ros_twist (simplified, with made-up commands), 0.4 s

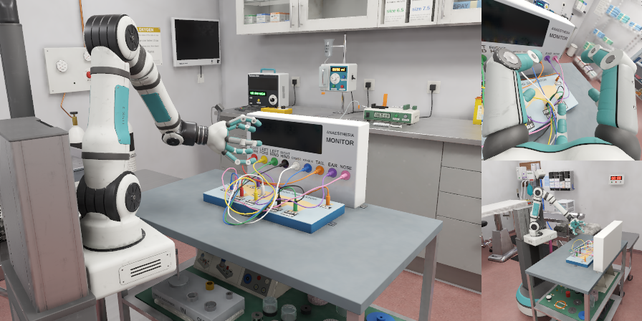R 577 110 251, 86 -48 -18, -50 -72 -48, 104, tips 0 -60 147, 57 -19 146, 35 49 147, -35 48 147, -57 -18 146. Base. Camera -259 -909 537, 59 77 -26, 79 -61 -2

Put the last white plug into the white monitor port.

finished: true
